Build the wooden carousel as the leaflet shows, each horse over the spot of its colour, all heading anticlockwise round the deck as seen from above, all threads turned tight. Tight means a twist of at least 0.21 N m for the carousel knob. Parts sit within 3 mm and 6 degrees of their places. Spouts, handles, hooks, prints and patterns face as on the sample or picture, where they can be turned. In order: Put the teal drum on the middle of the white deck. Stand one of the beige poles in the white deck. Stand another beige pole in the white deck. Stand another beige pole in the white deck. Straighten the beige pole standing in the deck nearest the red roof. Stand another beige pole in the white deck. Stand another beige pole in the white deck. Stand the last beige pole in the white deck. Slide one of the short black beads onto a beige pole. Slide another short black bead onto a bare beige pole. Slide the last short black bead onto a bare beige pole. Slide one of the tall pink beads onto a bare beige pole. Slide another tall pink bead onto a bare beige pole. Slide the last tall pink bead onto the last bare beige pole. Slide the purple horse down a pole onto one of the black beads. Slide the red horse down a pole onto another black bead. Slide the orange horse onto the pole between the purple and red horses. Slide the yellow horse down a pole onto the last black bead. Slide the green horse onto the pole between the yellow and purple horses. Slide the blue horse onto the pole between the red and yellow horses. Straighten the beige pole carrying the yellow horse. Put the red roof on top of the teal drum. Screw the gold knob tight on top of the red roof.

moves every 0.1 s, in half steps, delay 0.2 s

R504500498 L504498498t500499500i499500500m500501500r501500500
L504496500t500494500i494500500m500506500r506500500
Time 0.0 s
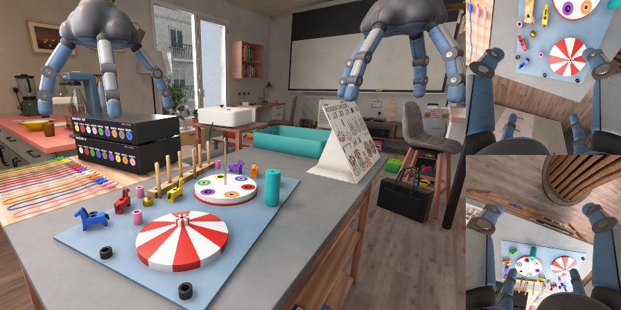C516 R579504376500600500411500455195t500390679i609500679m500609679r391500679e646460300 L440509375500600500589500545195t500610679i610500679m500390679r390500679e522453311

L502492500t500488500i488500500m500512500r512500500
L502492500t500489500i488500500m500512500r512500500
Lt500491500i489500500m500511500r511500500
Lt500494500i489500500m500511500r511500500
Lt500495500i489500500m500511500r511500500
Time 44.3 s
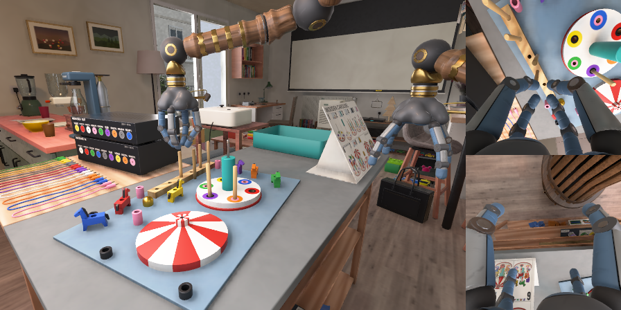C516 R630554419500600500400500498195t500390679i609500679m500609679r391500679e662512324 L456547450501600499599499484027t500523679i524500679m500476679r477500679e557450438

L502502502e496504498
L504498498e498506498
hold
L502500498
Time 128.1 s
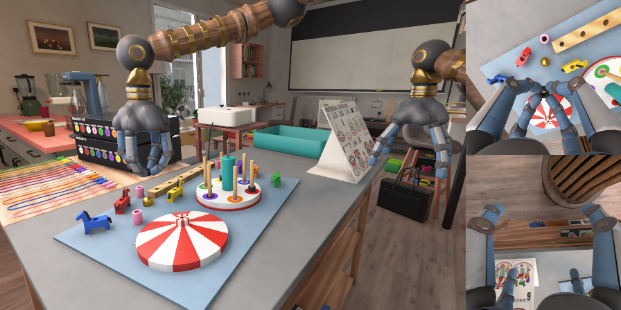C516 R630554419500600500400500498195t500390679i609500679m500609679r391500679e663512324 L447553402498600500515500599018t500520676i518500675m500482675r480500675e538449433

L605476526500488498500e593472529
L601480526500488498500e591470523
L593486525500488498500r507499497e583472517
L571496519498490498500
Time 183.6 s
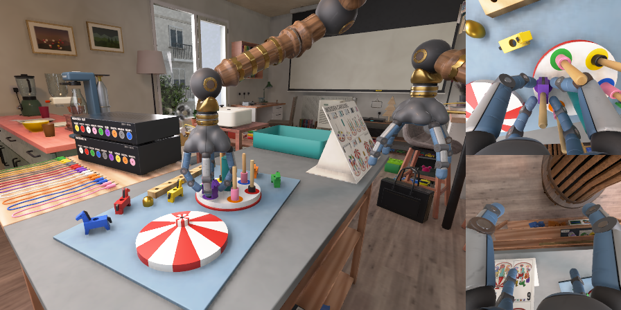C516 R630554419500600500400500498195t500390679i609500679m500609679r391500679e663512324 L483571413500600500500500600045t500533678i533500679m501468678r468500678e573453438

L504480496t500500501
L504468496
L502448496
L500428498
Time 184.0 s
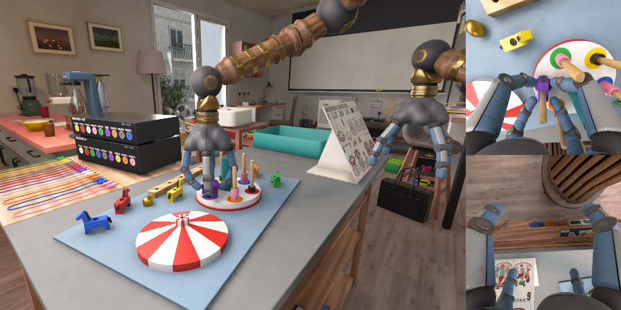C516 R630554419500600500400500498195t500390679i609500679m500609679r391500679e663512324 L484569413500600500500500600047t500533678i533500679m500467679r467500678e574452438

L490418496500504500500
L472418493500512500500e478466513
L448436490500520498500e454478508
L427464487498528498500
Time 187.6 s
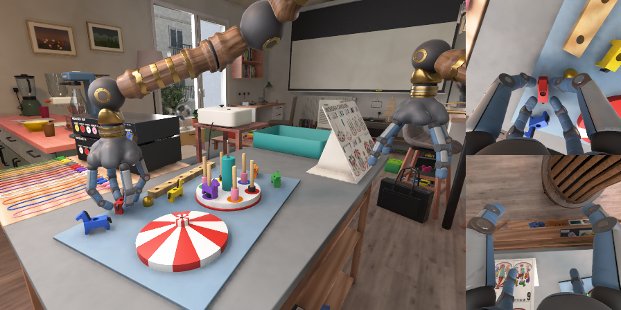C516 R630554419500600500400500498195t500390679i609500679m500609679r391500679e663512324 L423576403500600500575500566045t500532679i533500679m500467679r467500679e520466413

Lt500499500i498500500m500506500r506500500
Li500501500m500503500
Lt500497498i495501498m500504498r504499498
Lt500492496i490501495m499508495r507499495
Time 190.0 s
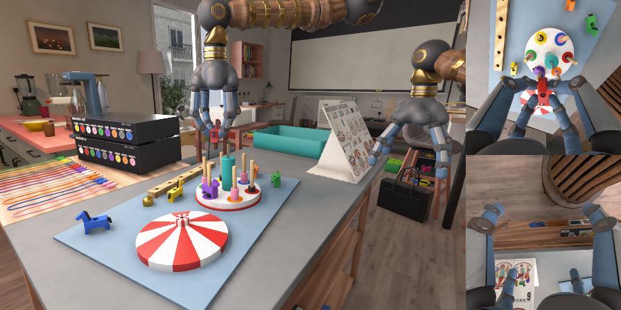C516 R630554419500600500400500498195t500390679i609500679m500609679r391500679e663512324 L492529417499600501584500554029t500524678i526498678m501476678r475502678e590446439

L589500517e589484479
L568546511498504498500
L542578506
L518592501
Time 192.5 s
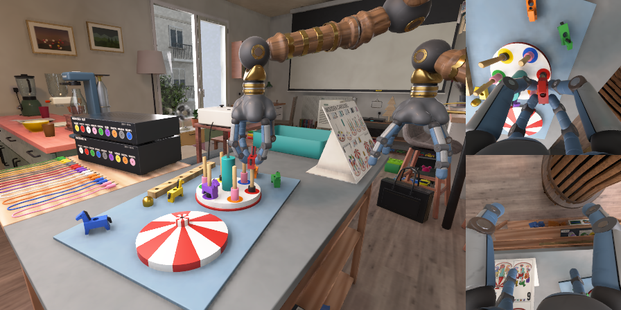C516 R630554419500600500400500498195t500390679i609500679m500609679r391500679e663512324 L515552422500600501588499548029t500524678i525498678m501476678r475502678e615454429

L502560498e490526488
L502556496t501495498r506494497e492526488
L502540498
L502524498
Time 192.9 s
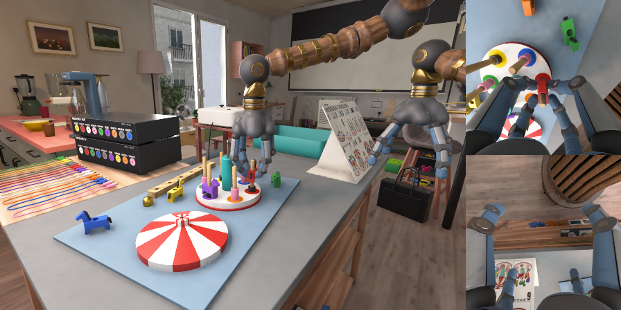C516 R630554419500600500400500498195t500390679i609500679m500609679r391500679e663511324 L515564421501600500588499548029t500524678i526498678m501476678r475502678e613458427

L502510498
hold
hold
Lt501496498i495504497m496505497r505496497
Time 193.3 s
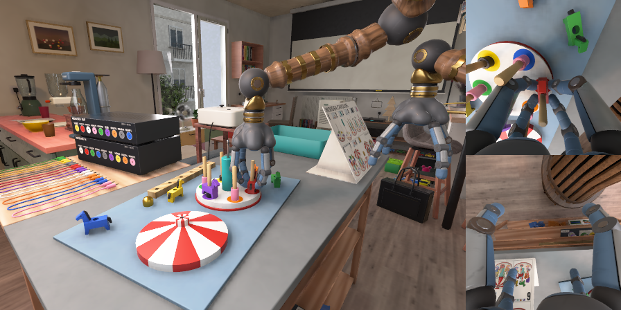C516 R630554419500600500400500498195t500390679i609500679m500609679r391500679e663512324 L515570421500600500588499548029t500524678i526498678m501476678r475502678e612461426

Lt500499499i498502499m498502499r502498499
Lt500501500i501500500m500499500r499500500
Lt500502500m500499500r498500500
Lt500502500i502501500m499498500r498499500
Lt500502500i502501500m499497500r497499500
Lt500506500i506501500m499493500r494499500
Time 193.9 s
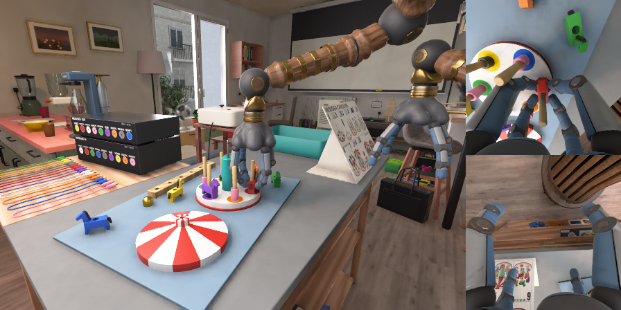C516 R630554419500600500400500498195t500390679i609500679m500609679r391500679e663512324 L515570421500600501588499548032t500526679i527497678m502474679r474502678e612461426

Lt500507500i508502500m499493500r493499500
Lt500505500i508503500m499495500r495499500
Li507503500
hold
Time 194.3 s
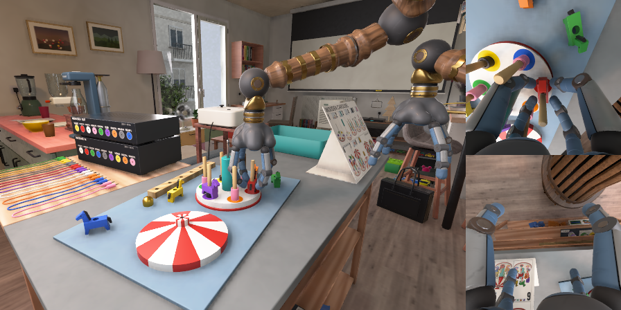C516 R630554419500600500400500498195t500390679i609500679m500609679r391500679e663512324 L515570421500600501588499548045t500532679i533498678m501468678r468501678e612461426

L500494498i502502501r500499501
L500486496
L500470496i499500500
L502454496i496499500
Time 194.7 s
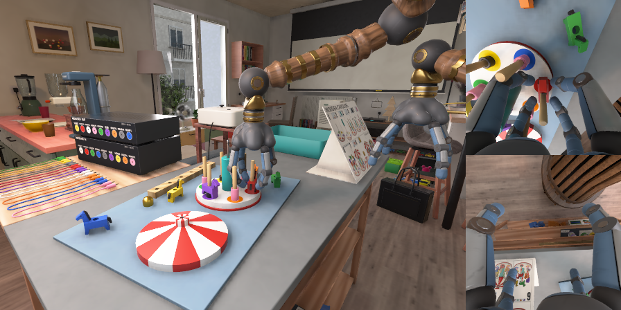C516 R630554419500600500400500498195t500390679i609500679m500609679r391500679e663512324 L515570421500600501588499548047t500533679i538501678m501467678r467501678e612461426

L502430496
L504412502i496499500
L505406516e515448521
L507414534498500500500e513446522
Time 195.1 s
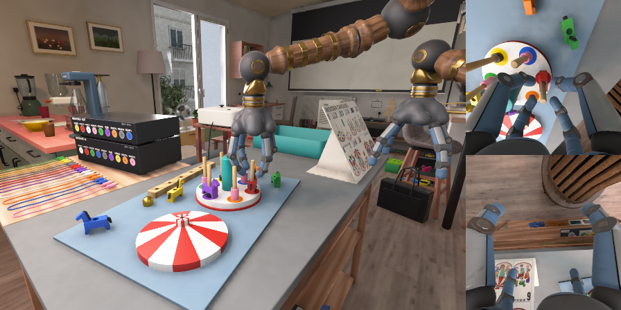C516 R630554419500600500400500498195t500390679i609500679m500609679r391500679e663512324 L515557421500600501588500548047t500533679i535501679m501467678r467500679e614457427

L510448564498498500500e511456516
L513486590e506470510
L516516601500496500500e500484506
L516530601500496500500e494492506
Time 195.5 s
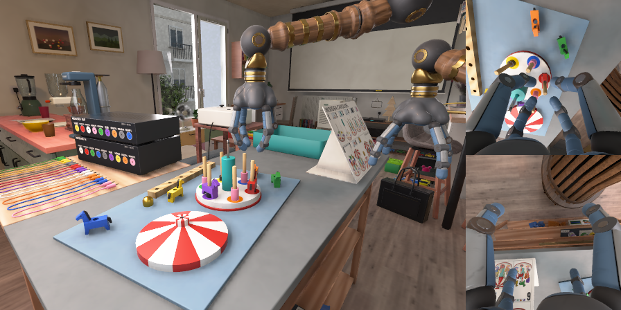C516 R630554419500600500400500498195t500390679i609500679m500609679r391500679e663512324 L516543432500600500587500549047t500533679i533500679m501467678r467500679e617447431

L516538597500496500500
L515540591502496500500
L513544580
L510548564502498502500
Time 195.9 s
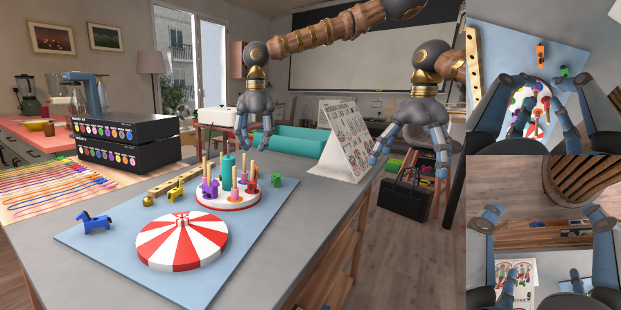C516 R630554419500600500400500498195t500390679i609500679m500609679r391500679e663512324 L519549451500600499586500551047t500533679i533500679m501467678r467500679e615445433

L507548540
L505540520e482514501
L502522506e488508500
hold
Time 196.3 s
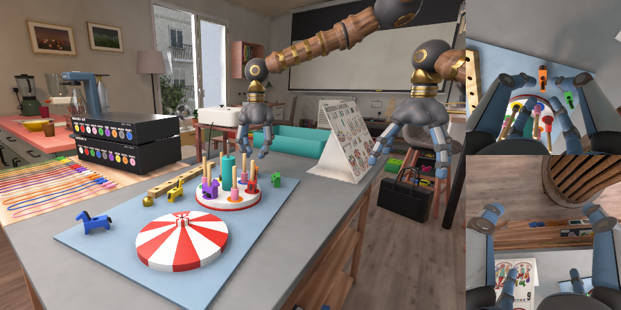C516 R630554419500600500400500498195t500390679i609500679m500609679r391500679e663512324 L521561466500600499585501552047t500533679i533500679m501467678r467500679e611449433

hold
hold
L502514498
L502532498
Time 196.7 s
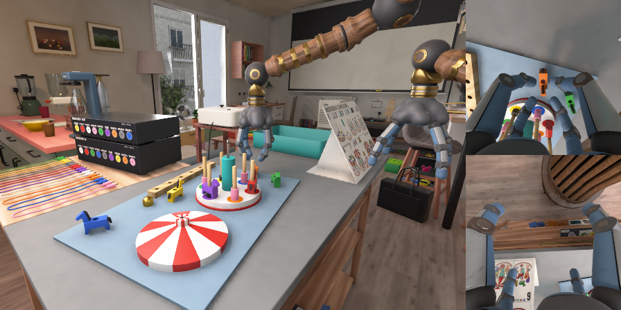C516 R630554419500600500400500498195t500390679i609500679m500609679r391500679e663511324 L521563467500600500585500552047t500533679i533500679m501467678r467500679e610450432

L502546496
L502548498
L500540498
L502526500
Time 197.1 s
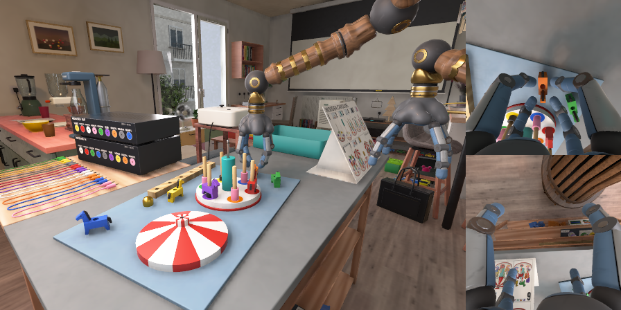C516 R630554419500600500400500498195t500390679i609500679m500609679r391500679e663511324 L521569467500600500585500552047t500533679i533500679m501467678r467500679e608453431

L502514498
hold
hold
hold
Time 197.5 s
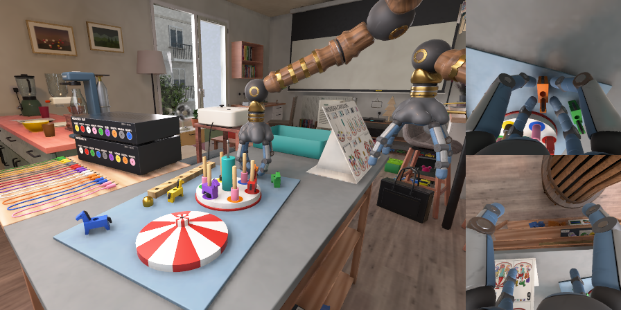C516 R630554419500600500400500498195t500390679i609500679m500609679r391500679e663511324 L521577467500600500585500552047t500533679i533500679m501467678r467500679e606458430

Lt500495500i495500500m499504500r506500500
hold
Li495500500m500504500
Lt500495500i495500500m500504500r506500499
Lt500495500i495500500m500504500r506500500
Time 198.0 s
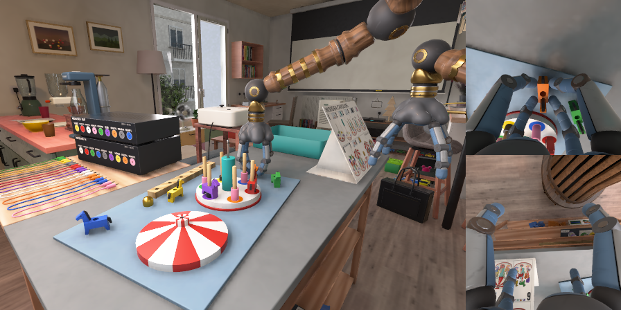C516 R630554419500600500400500498195t500390679i609500679m500609679r391500679e663511324 L521577467500600500585500552040t500529679i529500679m500470679r471500679e606458430

Lt500501500i499500500m500505500r503500500
Lt500498498i495501497m500504498r504500498
Lt500495497i491501495m499508496r508499495
L502488498500498500500t500493497i491501495e496490508
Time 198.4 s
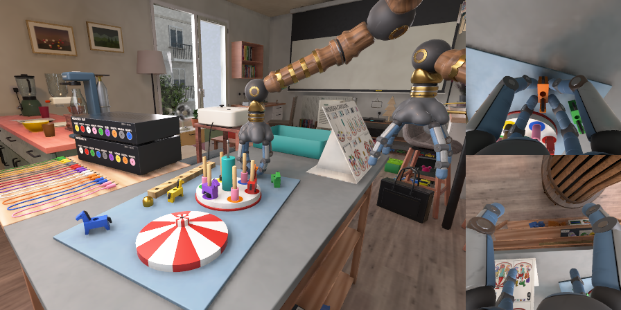C516 R630554419500600500400500498195t500390679i609500679m500609679r391500679e663511324 L521576467500600500585500552036t500527679i527499680m500472679r474501680e606458430

L500468496i492501497
L500444490500492500500i493503497r506497497
L497422482500482500500t500496498i493504497
L493410468500470500500i493505497m497506497r506496497e517444519
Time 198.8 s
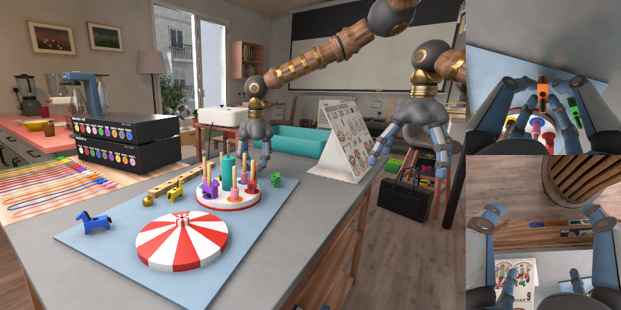C516 R630554419500600500400500498195t500390679i609500679m500609679r391500679e663512324 L521572466500600500584500554032t500525678i525498678m502474678r476502678e607455431

L486412452500454500500
L482424439500440500500
L479438431498434500500
L479446429498430498500i493506497r505495497e487448523
